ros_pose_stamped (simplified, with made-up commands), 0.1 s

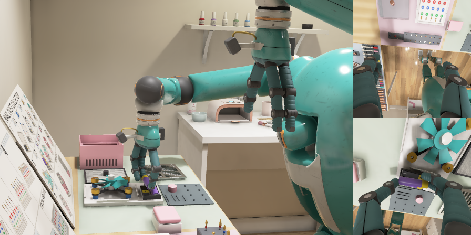R 507 -116 59, 1 -1 -100, 25 -97 1, 52, tips 0 -36 145, 12 27 146, -12 41 147. L 383 302 318, 0 0 -100, 0 -100 0, 126, tips 0 75 145, 12 -74 147, -12 -74 147. Base. Camera 746 1070 481, -25 -95 -21, -97 25 4
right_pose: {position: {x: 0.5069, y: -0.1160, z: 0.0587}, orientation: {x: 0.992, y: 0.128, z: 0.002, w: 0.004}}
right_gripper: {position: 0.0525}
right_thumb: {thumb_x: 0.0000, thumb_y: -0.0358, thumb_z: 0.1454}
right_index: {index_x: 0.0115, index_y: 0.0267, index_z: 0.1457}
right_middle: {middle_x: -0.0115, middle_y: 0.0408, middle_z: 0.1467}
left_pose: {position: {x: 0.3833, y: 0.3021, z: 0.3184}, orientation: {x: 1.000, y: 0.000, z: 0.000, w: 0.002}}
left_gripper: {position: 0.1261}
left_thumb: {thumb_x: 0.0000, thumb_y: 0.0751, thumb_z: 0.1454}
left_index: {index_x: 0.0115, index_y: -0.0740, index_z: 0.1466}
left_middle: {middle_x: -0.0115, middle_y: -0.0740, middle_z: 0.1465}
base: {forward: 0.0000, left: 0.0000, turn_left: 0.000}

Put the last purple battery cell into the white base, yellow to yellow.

right_pose: {position: {x: 0.5085, y: -0.1176, z: 0.0527}, orientation: {x: 0.996, y: 0.085, z: 0.002, w: 0.004}}
right_gripper: {position: 0.0377}
right_thumb: {thumb_x: 0.0000, thumb_y: -0.0275, thumb_z: 0.1438}
right_index: {index_x: 0.0115, index_y: 0.0273, index_z: 0.1451}
right_middle: {middle_x: -0.0115, middle_y: 0.0268, middle_z: 0.1454}
left_pose: {position: {x: 0.3833, y: 0.3020, z: 0.3183}, orientation: {x: 1.000, y: 0.000, z: 0.000, w: 0.002}}
base: {forward: 0.0000, left: -0.0001, turn_left: 0.000}
